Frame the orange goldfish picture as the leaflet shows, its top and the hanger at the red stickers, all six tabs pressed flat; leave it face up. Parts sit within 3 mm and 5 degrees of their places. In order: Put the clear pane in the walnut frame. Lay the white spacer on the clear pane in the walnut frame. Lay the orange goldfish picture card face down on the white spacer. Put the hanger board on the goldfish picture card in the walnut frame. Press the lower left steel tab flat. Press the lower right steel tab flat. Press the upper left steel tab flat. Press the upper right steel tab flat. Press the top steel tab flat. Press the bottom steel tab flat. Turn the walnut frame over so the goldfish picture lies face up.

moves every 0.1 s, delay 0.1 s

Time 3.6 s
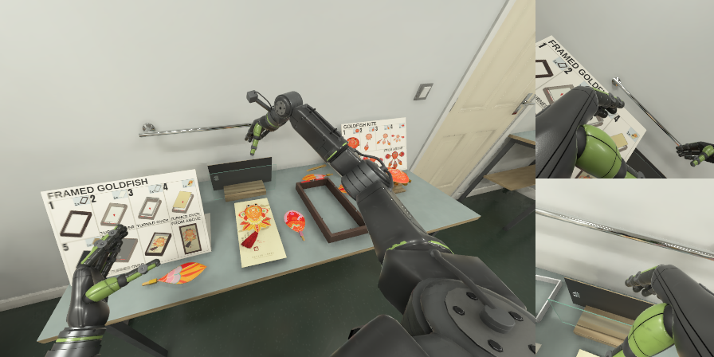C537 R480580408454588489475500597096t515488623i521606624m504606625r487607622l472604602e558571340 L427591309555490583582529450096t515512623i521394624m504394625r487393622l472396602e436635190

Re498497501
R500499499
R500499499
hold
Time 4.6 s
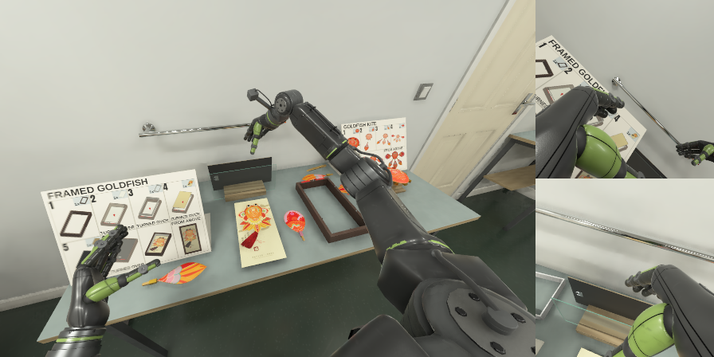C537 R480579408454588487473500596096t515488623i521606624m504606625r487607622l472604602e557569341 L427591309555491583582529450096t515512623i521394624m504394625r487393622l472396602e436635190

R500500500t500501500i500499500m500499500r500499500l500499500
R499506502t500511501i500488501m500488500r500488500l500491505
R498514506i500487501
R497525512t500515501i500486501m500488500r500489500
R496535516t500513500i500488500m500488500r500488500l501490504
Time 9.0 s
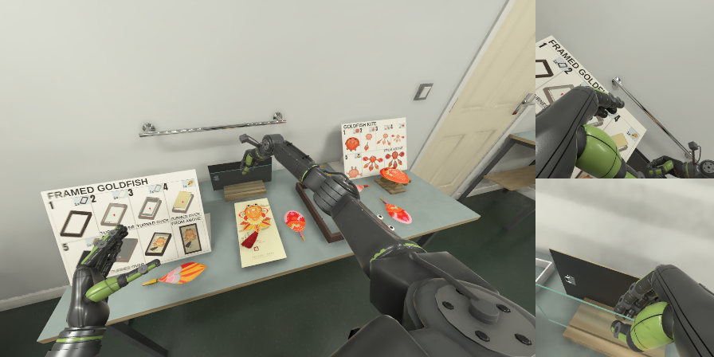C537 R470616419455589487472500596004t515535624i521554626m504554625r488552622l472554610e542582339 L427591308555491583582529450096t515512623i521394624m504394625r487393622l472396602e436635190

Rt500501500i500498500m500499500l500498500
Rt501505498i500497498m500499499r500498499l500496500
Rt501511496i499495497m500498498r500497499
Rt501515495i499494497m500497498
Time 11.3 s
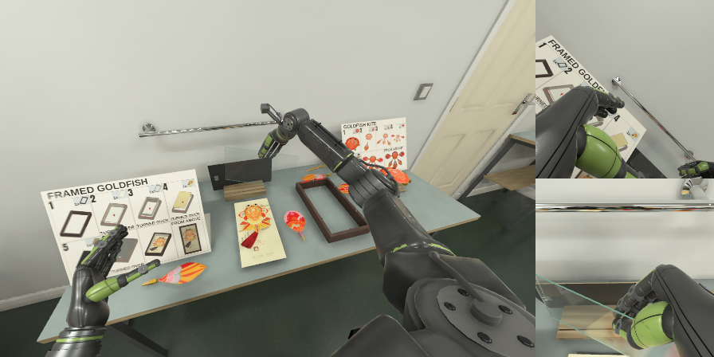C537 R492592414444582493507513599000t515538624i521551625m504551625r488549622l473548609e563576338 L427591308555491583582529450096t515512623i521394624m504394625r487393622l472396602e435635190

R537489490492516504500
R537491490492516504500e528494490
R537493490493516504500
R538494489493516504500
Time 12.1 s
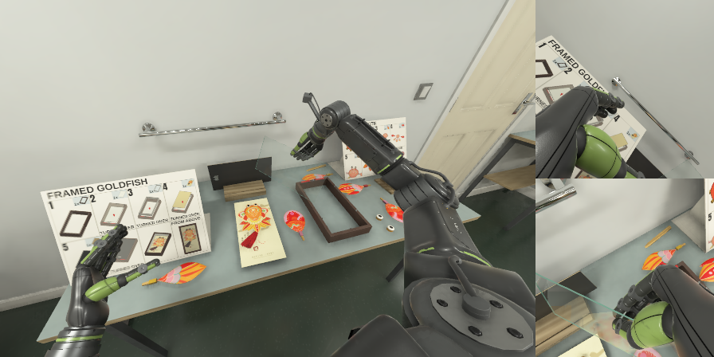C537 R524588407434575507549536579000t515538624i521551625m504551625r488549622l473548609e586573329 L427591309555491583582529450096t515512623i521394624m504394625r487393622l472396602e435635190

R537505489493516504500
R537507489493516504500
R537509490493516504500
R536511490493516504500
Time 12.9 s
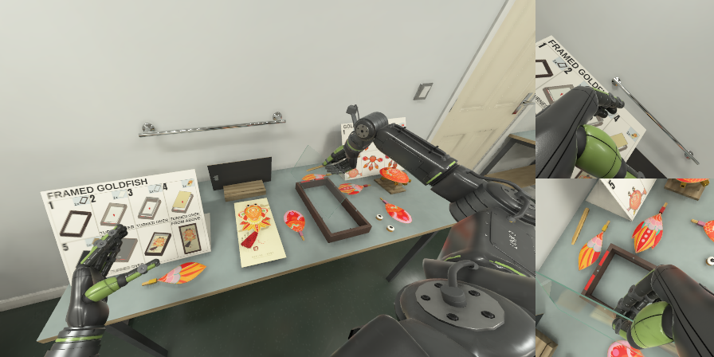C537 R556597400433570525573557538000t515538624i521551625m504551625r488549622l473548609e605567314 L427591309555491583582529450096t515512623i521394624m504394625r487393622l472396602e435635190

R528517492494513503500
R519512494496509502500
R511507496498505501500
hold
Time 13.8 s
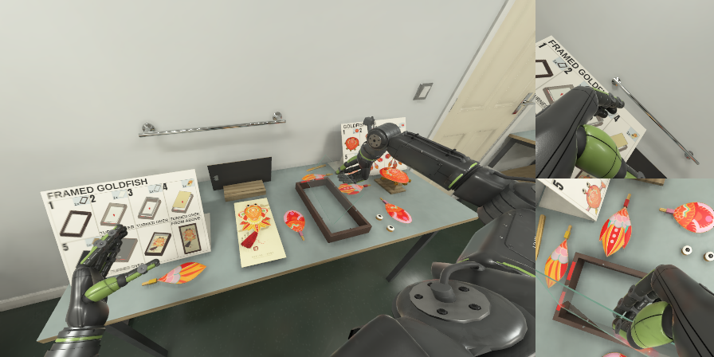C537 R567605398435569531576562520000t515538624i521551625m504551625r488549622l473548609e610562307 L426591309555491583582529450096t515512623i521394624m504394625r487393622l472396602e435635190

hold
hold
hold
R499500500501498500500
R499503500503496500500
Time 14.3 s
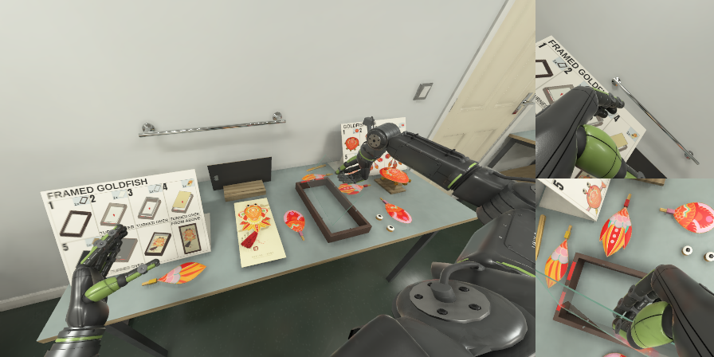C537 R567605398435569531576562520000t515538624i521551625m504551625r488549622l473548609e610562307 L426591309555491583582529450096t515512623i521394624m504394625r487393622l472396602e435635190

R499506500505494500500
R499507501506492500500t500512495i499493497m501497498
R500506501505493500500
R500504500503495500500
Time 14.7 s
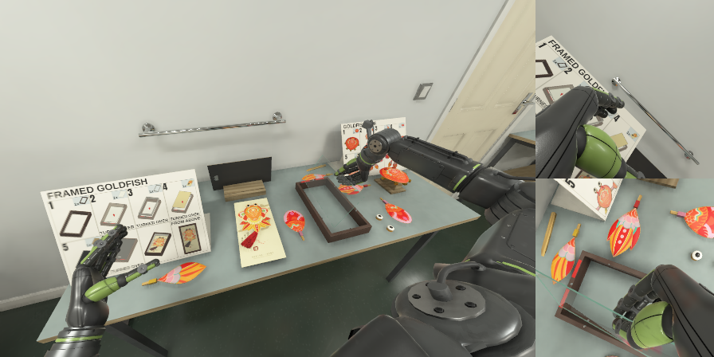C537 R567607398433568530574561529000t515538624i521551625m504551625r488549622l473548609e611560305 L427591309555490583582529450096t515512623i521394624m504394625r487393622l472396602e435635190

hold
R499500499501499500500
hold
hold
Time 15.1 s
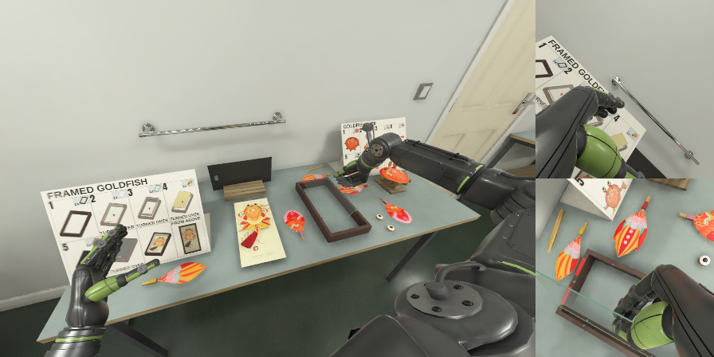C537 R567609399431567529572559536000t515538624i521551625m505551624r488549622l473548609e612559304 L426591309555490583582529450096t515512623i521394624m504394625r487393622l472396602e435635190

R498500500501500501500
R497503499502500502500
R497505498502500502500
R497506497502500501500
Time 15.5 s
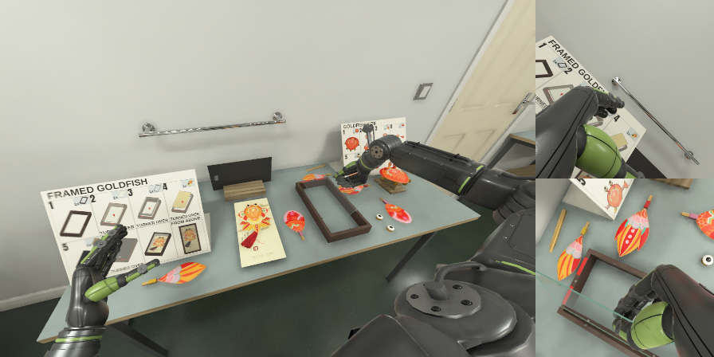C537 R567610399430565530571560537000t515538624i521551625m505551624r488549622l473548609e612558304 L426591309555491583582529450096t515512623i521394624m504394625r487393622l472396602e435635190

R497506497
R498504498501500500500
R499502499
R499502498
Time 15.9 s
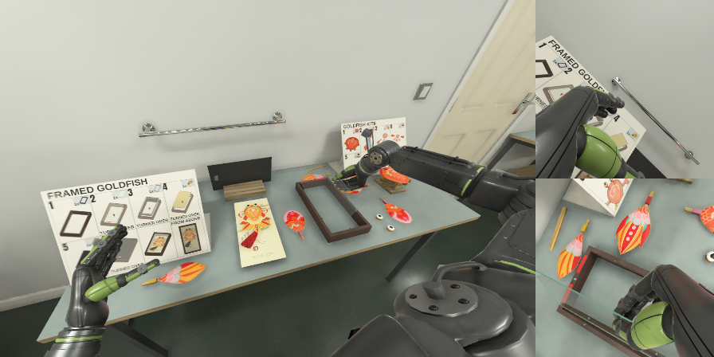C537 R566613398429564531571560538000t515538624i521551625m505551624r488549622l473548609e612558303 L426591309555491583582529450096t515512623i521394624m504394625r487393622l472396602e435635190

R500501496
R500499495
R500499497499500500500
R499501499
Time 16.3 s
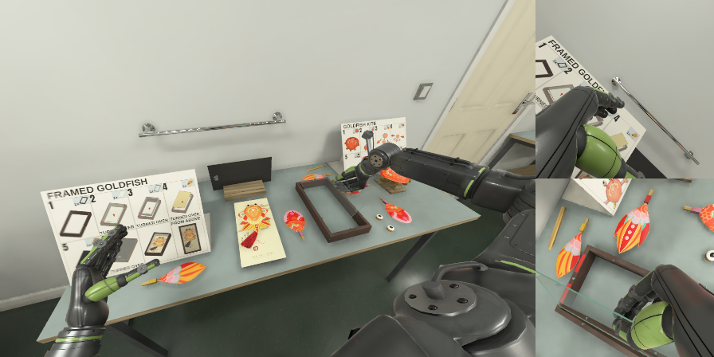C537 R566614397429564531571559539000t515538624i521551625m505551624r488549622l473548609e613556302 L426591309555491583582529450096t515512623i521394624m504394625r487393622l472396602e435635190

R499502502498500499500
R499504503497500499500
R498507503
R498510502499500500500
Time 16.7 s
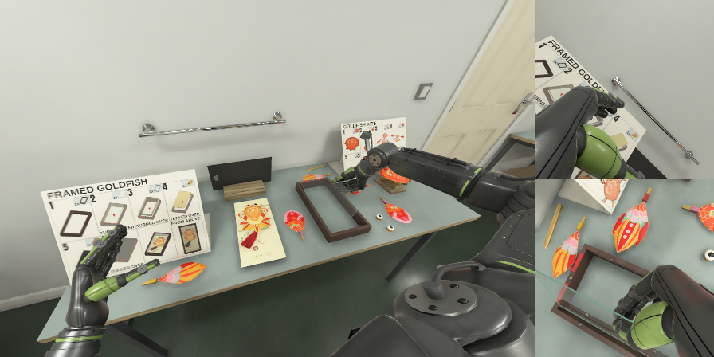C537 R566615397430565529571560537000t515538624i521551625m505551624r488549622l473548609e612559304 L427591309555491583582529450096t515512623i521394624m504394625r487393622l472396602e435635190

R499512500
R500513500
R504514501499500501500m500498500
R508514502499500502500
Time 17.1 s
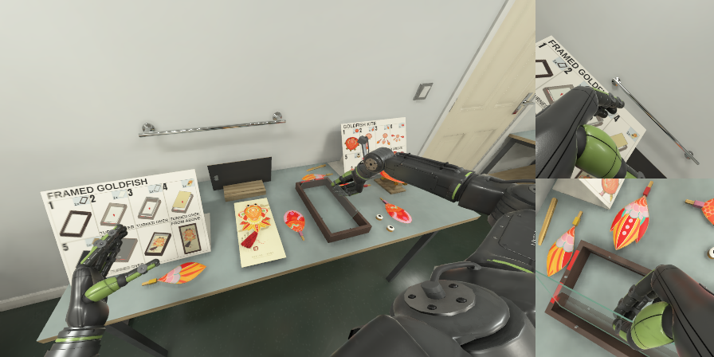C537 R566621398430566528571560536000t515538624i521551625m505551624r488549622l473548609e611561305 L426591309555490583582529450096t515512623i521394624m504394625r487393622l472396602e435635190

R511514503499500503500
R512514503499500504500
R511515503499500504500
R510515502499501504500
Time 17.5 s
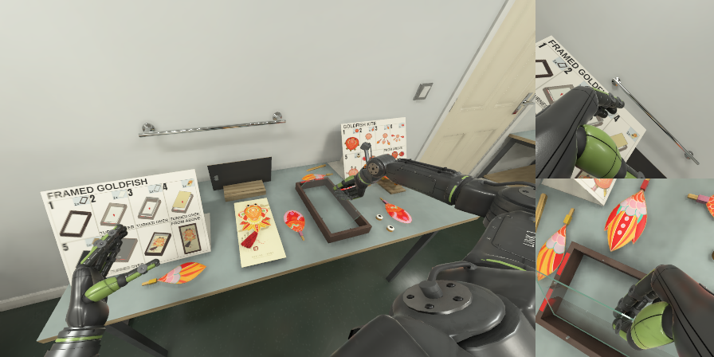C537 R570627399427563527568564535000t515538623i521552625m504550625r488548621l473548609e611563306 L426591309555491583582529450096t515512623i521394624m504394625r487393622l472396602e435635190

R507513502499500503500
R505509502500500502500
R502505500500500501500
hold
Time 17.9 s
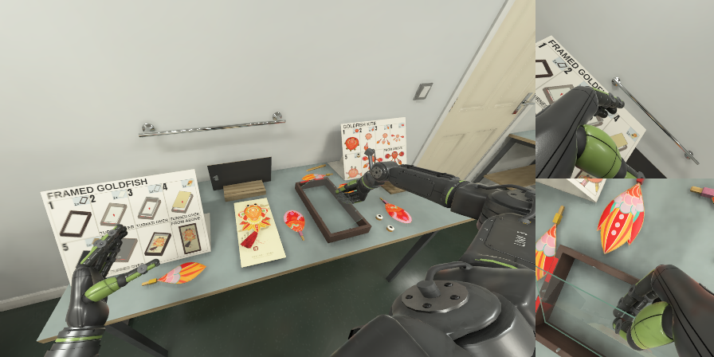C537 R574633401424560527565568534000t515539623i521552625m504550625r488548621l473548609e610565307 L426591309555491583582529450096t515512623i521394624m504394625r487393622l472396602e435635190

hold
Rt499511497i500491497m500498499
Rt499510497
R498498500t499505498i500496498m500499499
R497496500501500498500t500500499i499500500m500501500
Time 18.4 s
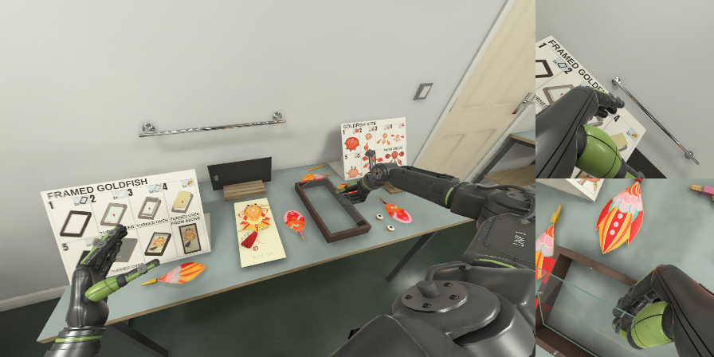C537 R574634400424559527565568534000t515539624i522553626m504550625r488548621l473548609e610565307 L426591309555491583582529450096t515512623i521394624m504394625r487393622l472396602e435635190

R496493499501500496500t500498500i499502500m500503500r500503500l500503500
R495490499502500495500t500496500i500504500m500505500r500505500l500505500
R495490499502500494500t500487501i500512500m500511500r500514500l499516501
R496491499502500493500i500516499m500515500r500519501l499519501
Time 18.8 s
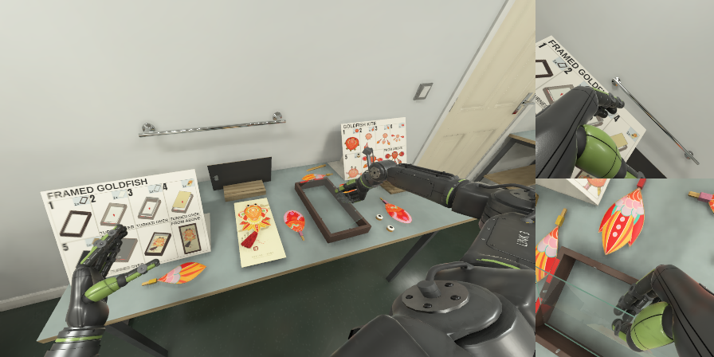C537 R573632400427562528568564535002t516537623i521555626m504553625r488550621l473551609e610564306 L426591309555491583582529450096t515512623i521394624m504394625r487393622l472396602e435635190

R498495499502500493500t500492500i499515498r500514500l500515500
R500500500502500493500t499498500i499510498r500508500
R501504500502500493500l500503499
R502506500502500494500i500501499
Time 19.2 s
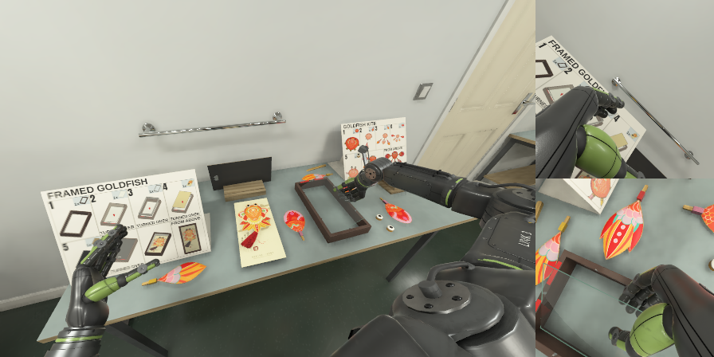C537 R573630400434569529574556537029t515526624i520572624m504567625r488567621l472569609e610564306 L426591309555490583582529450096t515512623i521394624m504394625r487393622l472396602e435635190

R504506501502500495500i501495501l500501500
R507504501501500496500i501494501
R509501502i501493501
R511498502i500494501
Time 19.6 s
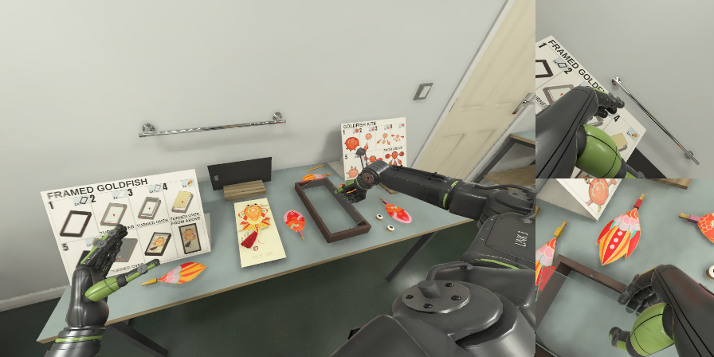C537 R575633401439573531578549538028t515526624i521570625m504568625r488568621l472570609e610565307 L426591309555491583582529450096t515512623i521394624m504394625r487393622l472396602e435635190

R512490500
R513480496i500499500
R514469492i500501499
R515460489
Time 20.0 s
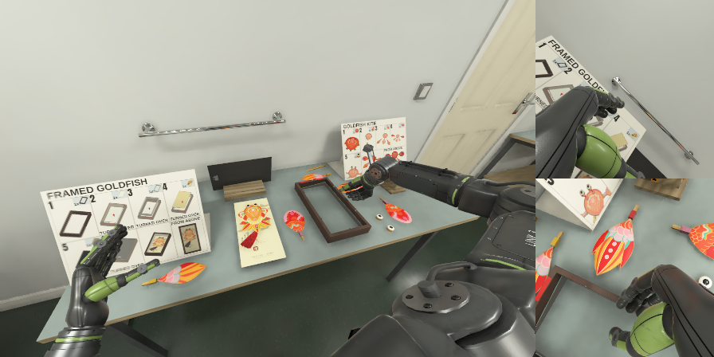C537 R581628401439573531579549538026t515526624i521566625m504568625r488568621l472570609e611562305 L426591309555491583582529450096t515512623i521394624m504394625r487393622l472396602e435635190

R515456488i500502500
R513458488
R511466490e505482485
R507476493e504492489
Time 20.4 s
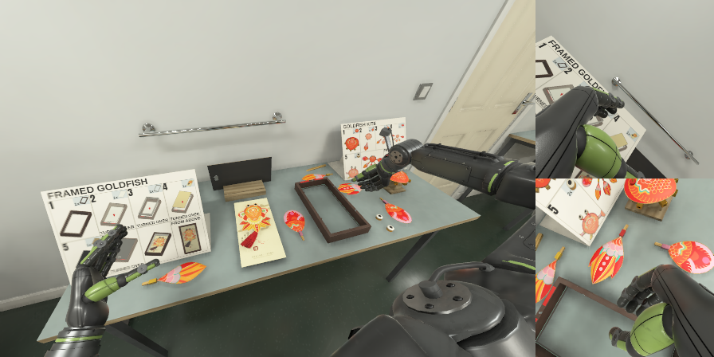C537 R587613397440573532579549538027t515526624i521568625m504568625r488568621l472570609e614550299 L426590309555490583582529450096t515512623i521394624m504394625r487393622l472396602e435635190

R503487496e502496494
R501494499
hold
hold
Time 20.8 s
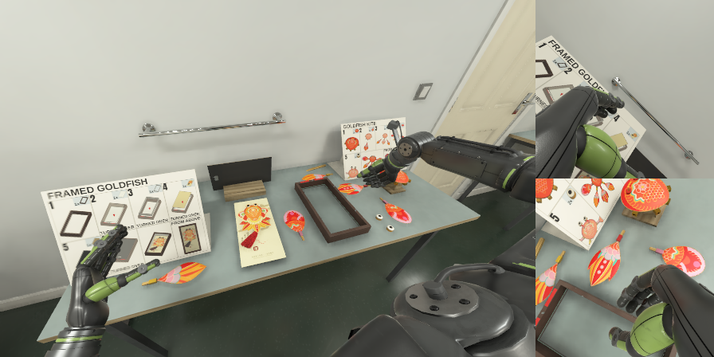C537 R589606395440573531579549538027t515526624i521568625m504568625r488568621l472570609e615547295 L426591309555491583582529450096t515512623i521394624m504394625r487393622l472396602e435635190

hold
Rt500497501i500504501m500501501
Rt500482502i500522500m499512501r499505501l500501500
Rt500461498i500540495m499529499r499521501l498512500
Rt500448487i500553483m500551488r499542494l496533493
Rt500455482m500546485r500549487l494545482
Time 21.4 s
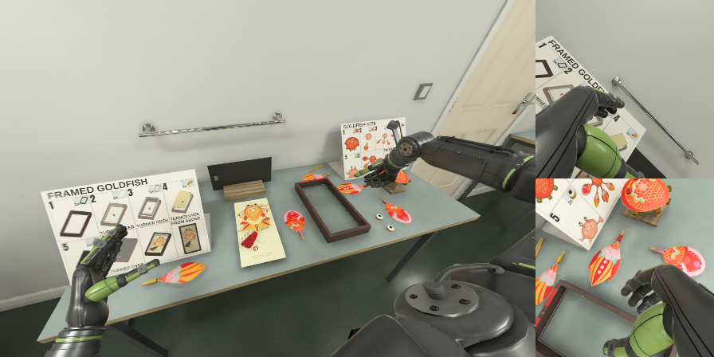C537 R589606395439573531579549538059t514510626i521588626m504580626r487574622l472573609e615547296 L426591309555490583582529450096t515512623i521394624m504394625r487393622l472396602e435635190

Rt498473484r501542483l498536481
Rt501489491i500509494m500513493l500524481
Rt501496495i500505497m500508495r500511493l502512488
Rt501499499i500501500m500503499r500501499l502504495
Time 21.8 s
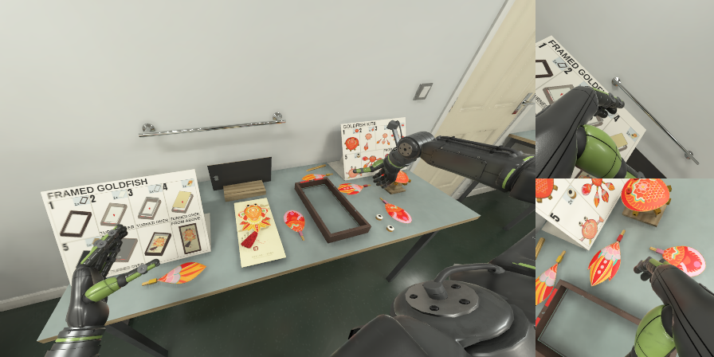C537 R589606395439573531579549538096t514465608i521628609m504626611r488629606l468621588e615547296 L426591309555490583582529450096t515512623i521394624m504394625r487393622l472396602e435635190

R495497499501498499500t500508507i500488510m500489509r500488510l503490510
R488496498502496499500t500512509i500487510r500488510
R476493496504493498500t500512509i500486510m500487509r500488509l501488510
R465490494505490497500t500509506i500486509m500487508r500487508l501489508
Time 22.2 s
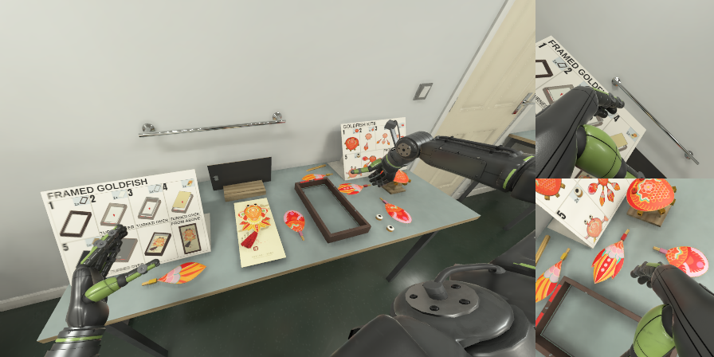C537 R586605394439573530577547542096t515473614i521618617m504618618r488620614l472613596e615547295 L426591309555490583582529450096t515512623i521394624m504394625r487393622l472396602e435635190

R456487492506487497500t500505503i500488507m500488506r500487507
R451486491507485497500t500503502i500493504m500495503r500495503
R449486491508484497500t500503502i500496502m500496502r500495502
R449487492508484497500t500506504m500498501
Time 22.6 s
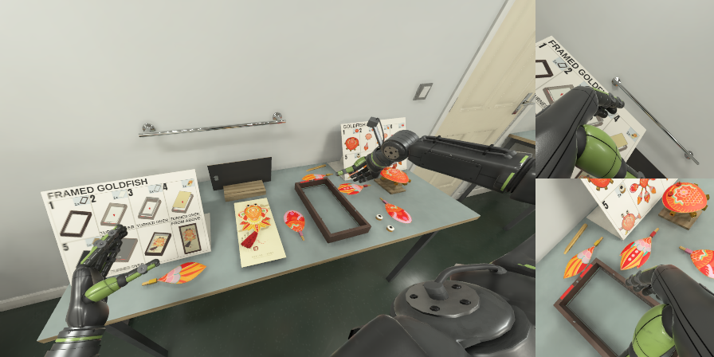C537 R567600390437574525569538561096t515480619i521607624m504607625r488608621l473603603e615546295 L426591309555490583582529450096t515512623i521394624m504394625r487393622l472396602e435635190

R449487492508484496500t500507503i500499500m501500500
R449488491507485496500t500504500i500497501m500498500
R449491491507485497500t500501501i499500500m500499500
R448495491507484497500t500503501i500501500m500499500
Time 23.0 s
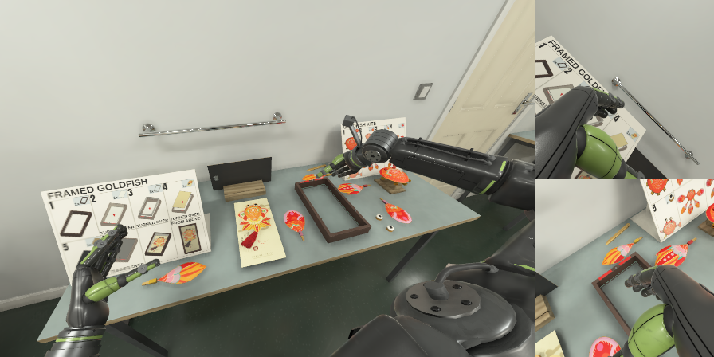C537 R546595386436575519555527579096t515487622i521604625m504606625r488606622l473603603e614551299 L427591309555491583582529450096t515512623i521394624m504394625r487393622l472396602e435635190

R448499491508484496500t500509504i500498501m500498501
R449501491508484496500t500515504i500494502m500496501
R448502491508484497500t501500500i501500500m500501500
R448503491507484497500t500495499i500502499
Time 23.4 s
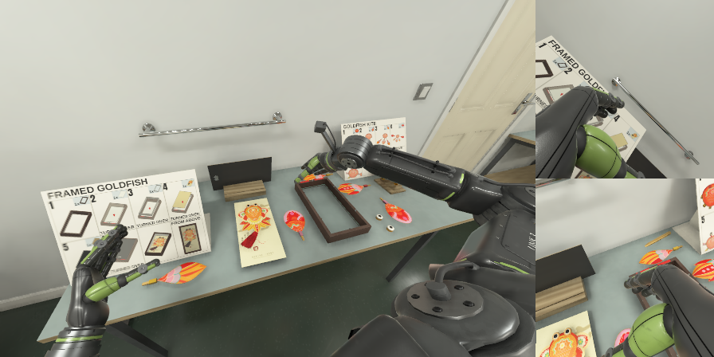C537 R524595382437576512535514592091t515496625i521601626m504603626r488606622l473603603e609563308 L427591309555491583582529450096t515512623i521394624m504394625r487393622l472396602e435635190

R449503491507485497500m500503499e476528523
R452502492507486497500e476522521
R462501493506488497500i500504499e478517517
R473501494504492498500
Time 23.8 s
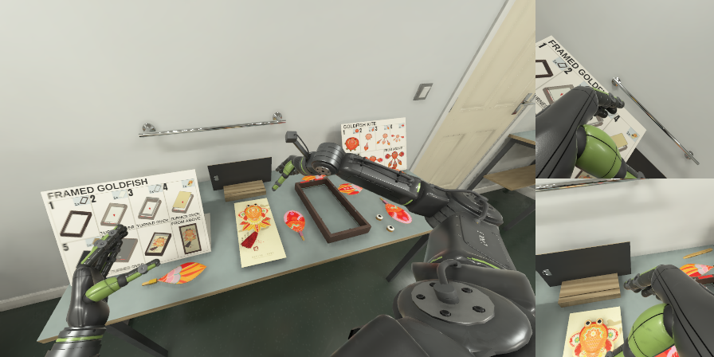C537 R503597378438578507514503599096t515489623i521600626m504606625r488606622l473603603e599576318 L427591309555491583582529450096t515512623i521394624m504394625r487393622l472396602e435635190

R485500496502496499500
R494499498501498500500
hold
hold
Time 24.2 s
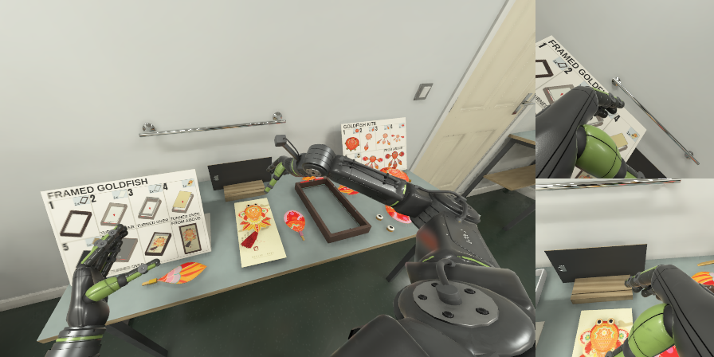C537 R498597377439579505509500600096t515489623i521604625m504606625r488606622l473603603e594579321 L427591309555491583582529450096t515512623i521394624m504394625r487393622l472396602e436635190

R500499499
hold
hold
R500499499
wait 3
B502498504
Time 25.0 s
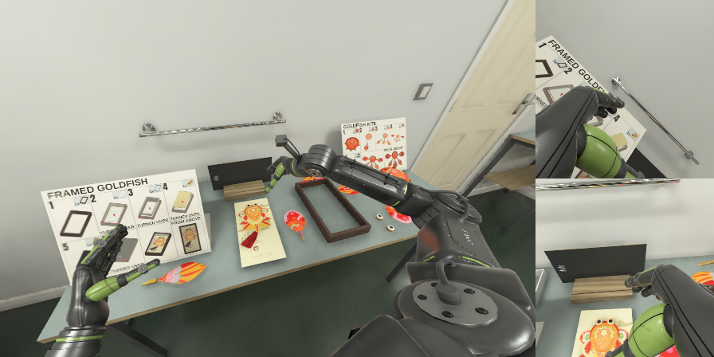C537 R498597377439579505509500600096t515489623i521604625m504606625r488606622l473603603e595579321 L427591309555491583582529450096t515512623i521394624m504394625r487393622l472396602e436635190

B509492516
B518485532
B527479546
B534474558
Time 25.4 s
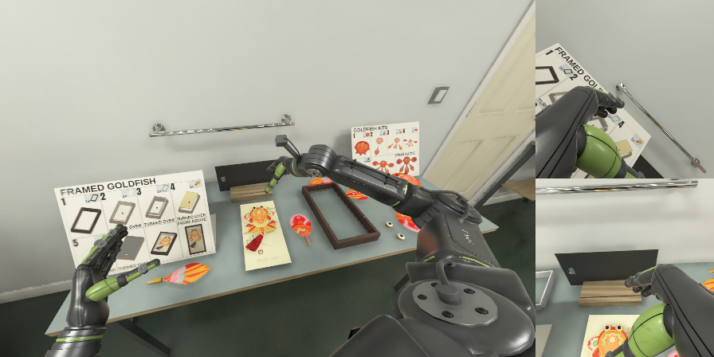C537 R498596378439579506509499600096t515489623i521604625m504606625r488606622l473603603e596579320 L427590309555490583582529450096t515512623i521394624m504394625r487393622l472396602e435635192

B539470566
B542468571
B542469570
B540470567
